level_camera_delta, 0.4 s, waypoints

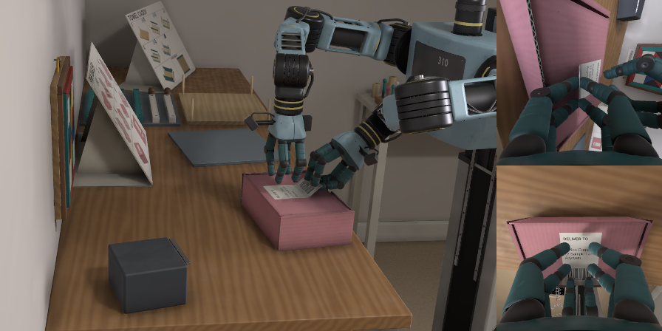R 105 540 1466, 0 100 0, -31 0 95, 25, tips 18 -21 131, 19 21 131, -19 21 131, -19 -21 131. L 176 563 1489, -73 64 -25, -61 -77 -20, 0, tips 18 6 130, 19 -6 130, -19 -6 130, -19 5 131. Base. Camera 661, 2 34 94, 100 -6 0

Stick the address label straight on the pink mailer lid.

R508532503500500500501t500500500i500500500m500500500r500500500 L500500500t500491496i500512494m500513494r500485492 B500500500
